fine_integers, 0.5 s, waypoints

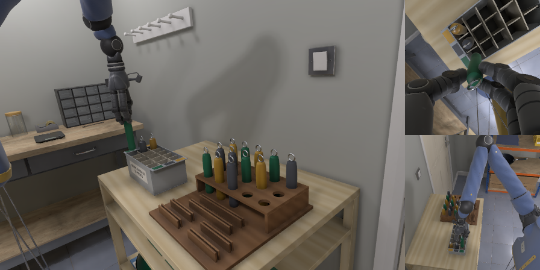R 549 -210 251, 4 4 -100, -74 -67 -6, 14, tips 0 -18 176, 15 19 177, -15 19 178. Base. Camera 67 -1084 432, 68 67 -28, 68 -73 -10
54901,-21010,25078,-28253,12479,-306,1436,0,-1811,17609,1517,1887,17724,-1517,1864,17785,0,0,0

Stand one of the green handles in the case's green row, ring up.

54941,-21040,19296,-28232,12351,-253,36,0,-325,17012,1517,841,17380,-1517,630,17346,-3,-3,0
